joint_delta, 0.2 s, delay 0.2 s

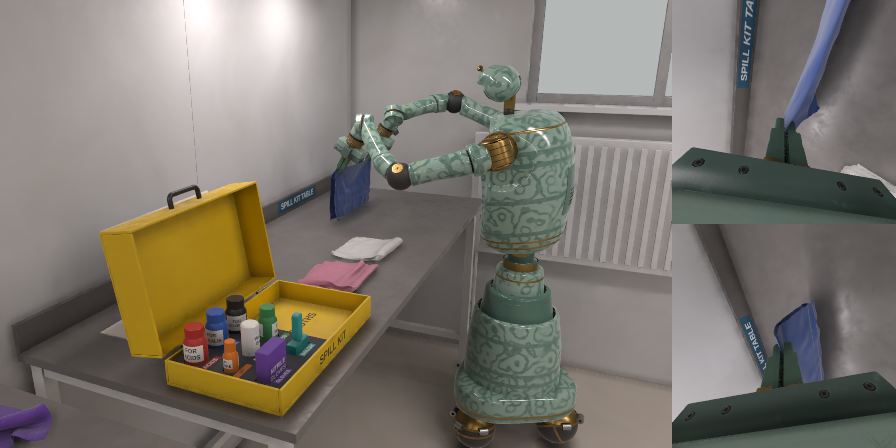R joints 122 20 -115 79 -113 73 -48, 664 -112 209, 51 0 -86, -86 1 -51, 2. L joints 80 22 -44 82 85 -124 -10, 665 181 207, 49 0 -87, -87 0 -49, 2. Torso joints 289. Base. Camera -260 2138 667, 41 -86 -30, -90 -43 -1

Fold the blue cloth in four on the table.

R507529490596466499572498 L465539486594540466572498 B500500500
